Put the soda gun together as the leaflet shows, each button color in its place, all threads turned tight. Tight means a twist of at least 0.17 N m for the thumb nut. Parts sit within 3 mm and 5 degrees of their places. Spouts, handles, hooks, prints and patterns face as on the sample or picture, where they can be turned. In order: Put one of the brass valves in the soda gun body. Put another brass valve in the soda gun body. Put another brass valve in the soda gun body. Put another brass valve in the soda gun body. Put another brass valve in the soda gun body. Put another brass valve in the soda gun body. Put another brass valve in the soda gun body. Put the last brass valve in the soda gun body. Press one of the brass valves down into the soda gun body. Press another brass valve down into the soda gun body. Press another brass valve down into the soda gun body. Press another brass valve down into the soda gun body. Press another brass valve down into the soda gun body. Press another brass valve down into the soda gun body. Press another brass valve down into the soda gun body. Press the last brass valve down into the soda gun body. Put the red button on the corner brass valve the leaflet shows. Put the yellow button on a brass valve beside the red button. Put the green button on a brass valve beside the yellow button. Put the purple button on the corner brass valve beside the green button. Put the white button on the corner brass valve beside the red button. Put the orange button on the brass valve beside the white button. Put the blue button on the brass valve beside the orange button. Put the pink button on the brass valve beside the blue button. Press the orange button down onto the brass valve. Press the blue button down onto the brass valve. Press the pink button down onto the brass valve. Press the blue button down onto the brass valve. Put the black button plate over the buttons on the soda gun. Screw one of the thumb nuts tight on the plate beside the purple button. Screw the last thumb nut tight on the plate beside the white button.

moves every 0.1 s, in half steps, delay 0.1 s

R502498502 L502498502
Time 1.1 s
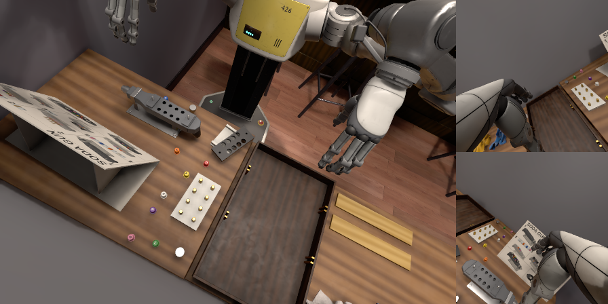C563 R464601373500600500465501406104t509490633i525612635m507613635r489613631e417586453 L570599305500600500535500594104t509510633i525388635m507387635r489387631e658590346

B504500500
B515499500
B526497500
B533496500
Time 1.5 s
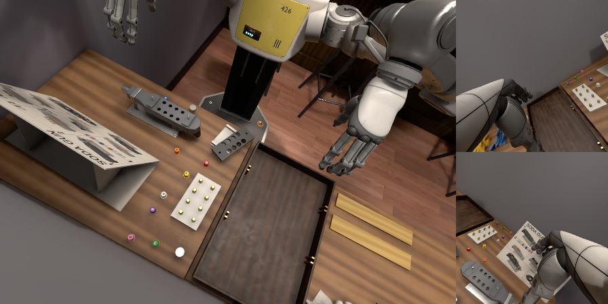C563 R463600369500600500465500406104t509490633i525612635m507613635r489613631e415586448 L569598301500600500535500594104t509510633i525388635m506387635r489387631e655590341

B531497500
B522498500
hold
hold
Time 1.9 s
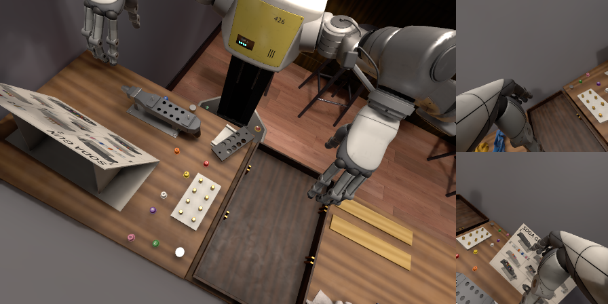C563 R457602358501600501465501406104t509490633i525612635m507613635r489613631e411586440 L563600290501600501535499594104t509510633i525388635m507387635r489387631e651590333

hold
hold
hold
hold
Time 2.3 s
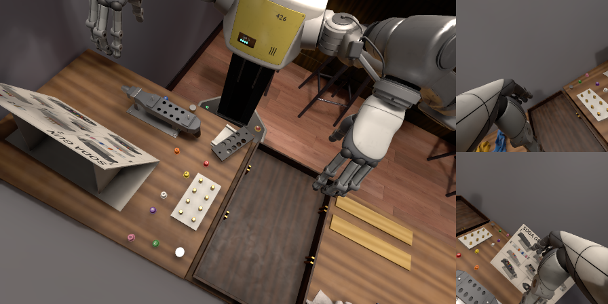C563 R458600361500600500465500406104t509490633i525612635m507613635r489613631e411586440 L564599293500600500535500594104t509510633i525388635m507387635r489387631e651589333

hold
hold
hold
hold
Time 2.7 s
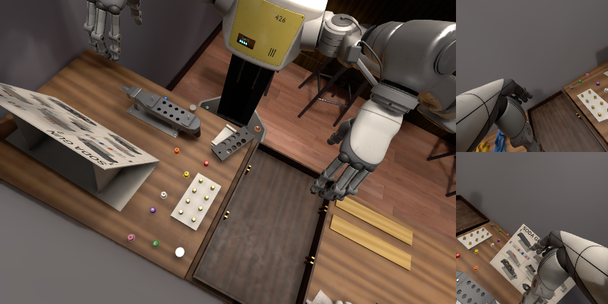C563 R458600360500600500465500406104t509490633i525612635m507613635r489613631e411586440 L564599292500600500535500594104t509510633i525388635m507387635r489387631e651590333

hold
Li499500500m500503500
Li497500500m499521497r499514501
Li494500500m499551481r498542493
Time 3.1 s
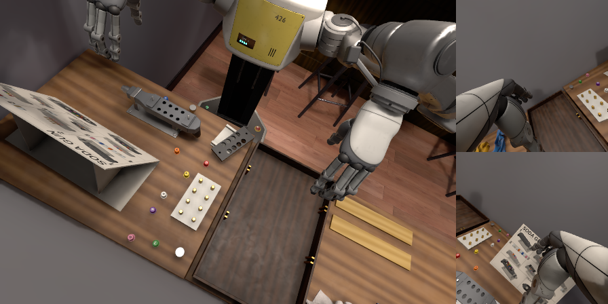C563 R458601360500600501465501406104t509490633i525612635m507613635r489613631e411586440 L564599292500600500535500594104t509510633i524387635m506390635r489387631e651590333

Li493500500m500558455r500564464
Lm501538452r501550446
Lm501513467r502524455
hold
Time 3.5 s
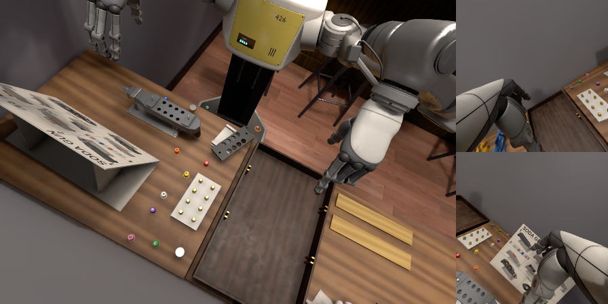C563 R458600360500600500465501406104t509490633i525612635m507613635r489613631e411586440 L564599292500600500535500594073t509510633i517389635m506452587r488456587e651590333

Lr501501493
Lt500497500i499501500r500499495
L498486502t501494501i500504501r500499496
L490474501t502492500i500507500
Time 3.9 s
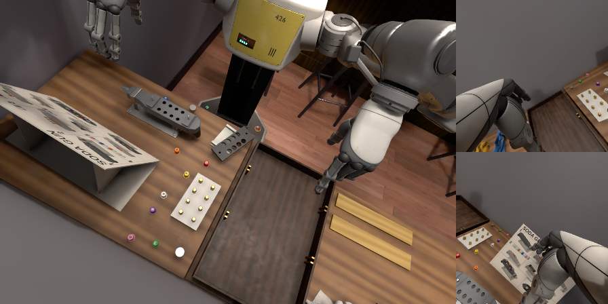C563 R458600360500600501465501406104t509490633i525612635m507613635r489613631e411586440 L564599292500600500535500594069t509508633i516392635m506453581r489457573e651590333

L470498499t502491500i500507499
L446542495t502490500i500507499
L434574492t502490500i500507499
L432586492t502489500i500508500
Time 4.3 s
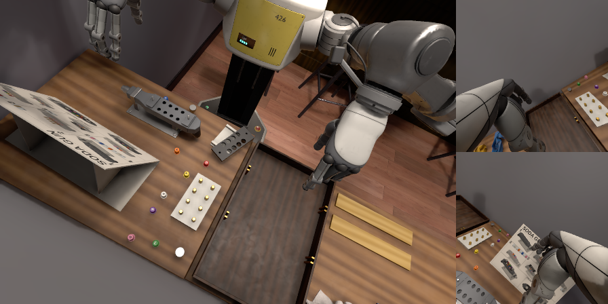C563 R458600360500600500465500406104t509490633i525612635m507613635r489613631e411586440 L555602291500600500535500594053t511496634i516402635m506453581r489457572e645590330

L434586494t502489500i500510500
L436584494t502489500i500511500
L436584494t502490500i500511500
L436586494t502491500i500511500
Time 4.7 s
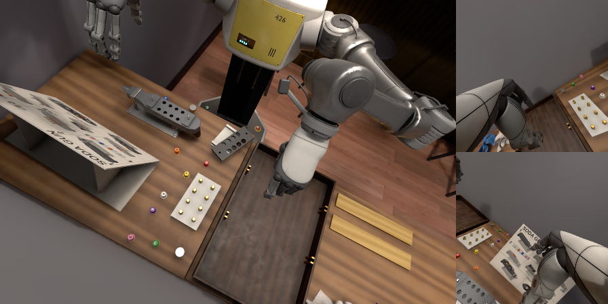C563 R458600360500600501465501406104t509490633i525612635m507613635r489613631e411586440 L541621289501600500535499594032t513482634i517415635m506453581r489457572e635599325

L434586494t501493500i500511500e447548483
L436586492t501494500i500510500e445542487
L436586492t501493501i499504500
L436584492t500499500i499504500
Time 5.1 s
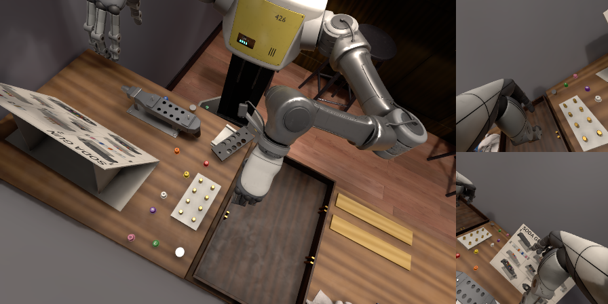C563 R458601360500600501465501406104t509490633i525612635m507613635r489613631e411585440 L527640287501600501535499594017t515473634i517427635m506453580r489457571e624609321

L436584492t501498500i500502500
L440588494t500496499i501505499m500500499
L450592495t500501500i500501500m501500500
L462596494t500499500m501500500
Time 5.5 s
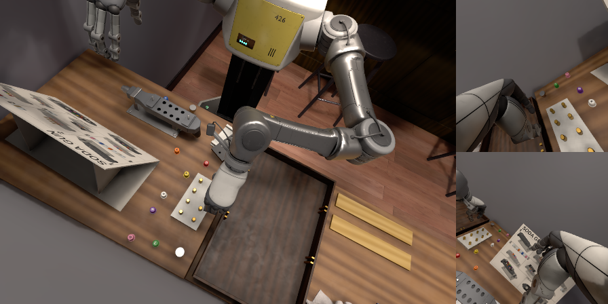C563 R458601360500600500465501406104t509490633i525612635m507613635r489613631e411586440 L513659285501600501535499594011t515469634i517431635m506453580r489457571e612620320

L478584496t500494499i500506499m500500499r500500499e479548506
L494564499t500501500i499500500m499500500r500500499e493536505
L502536500t500501500i500498500r501500500e498524504
L504514500t500502501i500497501m500500501r500500501e500514502
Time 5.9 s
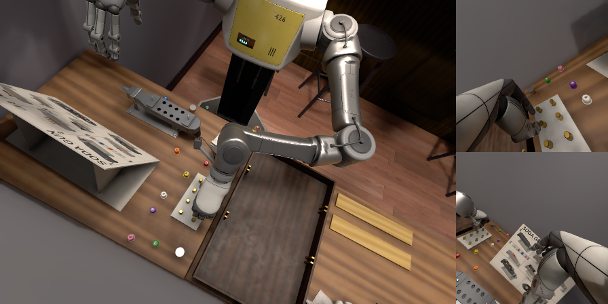C563 R458601360500600500465501406104t509490633i525612635m507613635r489613631e411585440 L509675284501600500535499594009t516468633i516432635m507453580r489457571e607630321

Le498502500
hold
hold
L502510502
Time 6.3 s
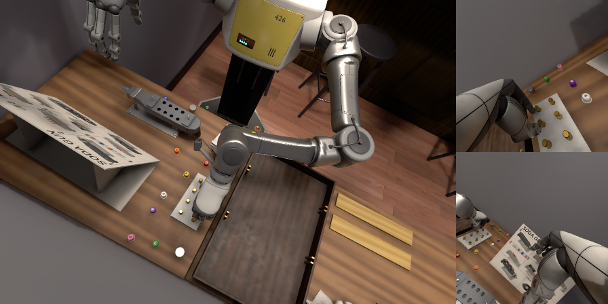C563 R457601360500600500465501406104t509490633i525612635m507613635r489613631e411586440 L509676284500600500535500594011t515469634i517430636m507453580r489457572e607631321

L504528502
L504536502
L504530502
L502524502
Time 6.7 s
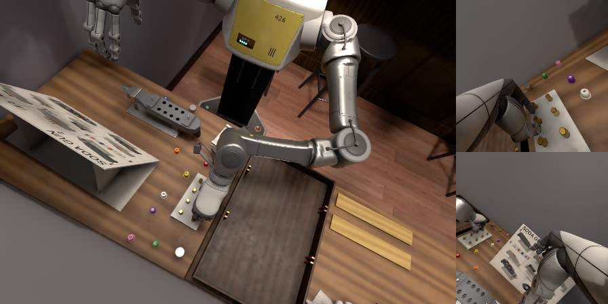C563 R458601360500600501465501406104t509490633i525612635m507613635r489613631e411586440 L509682284500600500535500594011t515469634i517430636m507453580r489457572e607635321

L502516502
L502508502
hold
Li499499500
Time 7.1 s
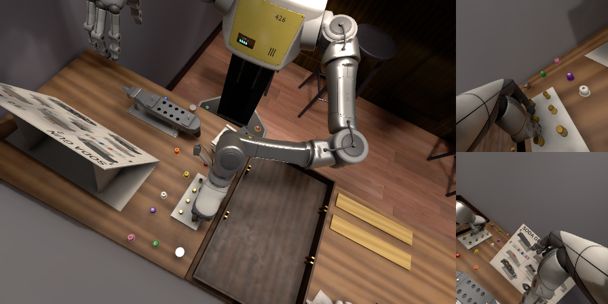C563 R458600360500600500465500406104t509490633i525612635m507613635r489613631e411586440 L509684284500600500535500594011t515469634i517430636m507453580r489457572e607636322

hold
L504504502
L504498502i500499500
L504492502
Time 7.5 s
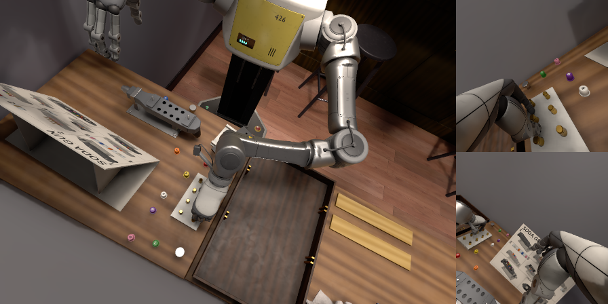C563 R457601360500600500465501406104t509490633i525612635m507613635r489613631e411586440 L509684285500600500535500594011t515469634i516430636m507453580r489457572e607636322

L504488500
hold
hold
hold
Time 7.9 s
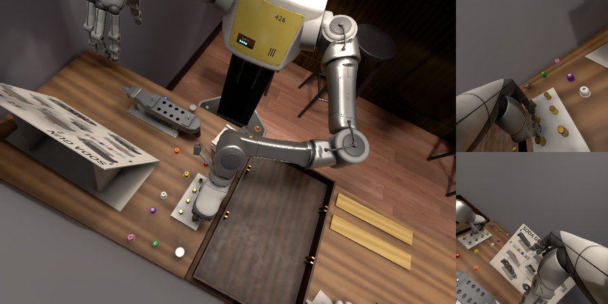C563 R458601360500600500465501406104t509490633i525612635m507613635r489613631e411586440 L509683284500600500535500594011t515469634i516430636m507453580r489457572e607636322

L502498502
hold
hold
L504496502
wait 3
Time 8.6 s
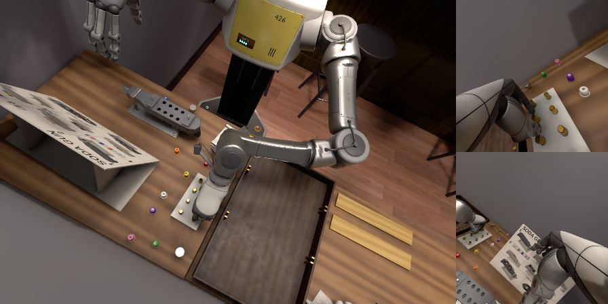C563 R458601360500600500465501406104t509490633i525612635m507613635r489613631e411586440 L509683285500600500535500594011t515469634i516430636m507453580r489457572e607635322

Lt500497500i500503500
Lt501495500i501505500
Lt501495500i501505500
Lt501495500i501506500
Lt501496500i500505500
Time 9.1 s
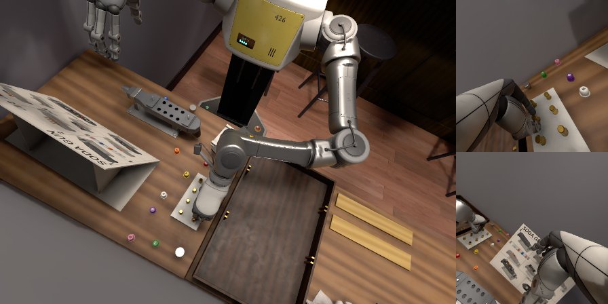C563 R458601360500600500465501406104t509490633i525612635m507613635r489613631e411586440 L509683285500600500535500594004t516464634i517435636m507453580r489457572e607635322

Lt501496500i500505500
Lt500497499i500504499r500500499
Lt501490497i502510496m500500497r500500497
Lt501484494i503516493
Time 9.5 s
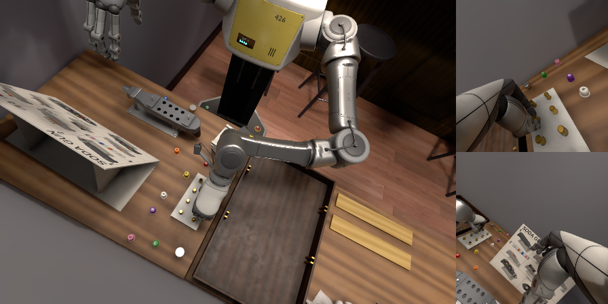C563 R458601360500600500465501406104t509490633i525612635m507613635r489613631e411586440 L509683285500600500535500594001t516462635i517438636m507453580r489457571e607635322

Lt502483494i503516493m500500496r500500497
L502492502t501483494i502516494m500500497r500500497
L502472502t501483494m500500497r500500497
L501450508500502500500t501483494m500500497r500500497e497466494
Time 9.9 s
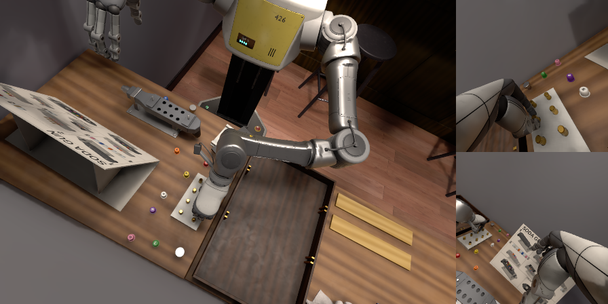C563 R458601360500600501465501406104t509490633i525612635m507613635r489613631e411586440 L509682285500600500535500594000t517461634i517439635m507453576r489457567e607635322

L496428524500508500500t501484494m500500497r500499497
L490418545500510500500t501484494m500500497r500499497
L481432571500512500500t501484494m500500497r500499497
L473454590500512500500t501484494i503517493m500500497
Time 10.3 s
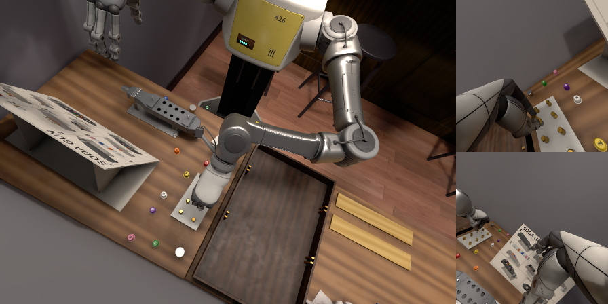C563 R458600360500600500465501406104t509490633i525612635m507613635r489613631e411586440 L507667291500600500540500592000t517461634i517439635m507452572r489456563e607627320

L469468599500512500500t501484495m500500497r500499498
L468476601502510500500t501484495m500499497e460488502
L468480601502512498500t501483494i503516494r500498499e455488504
L470480604502512498500t501483494e451490505
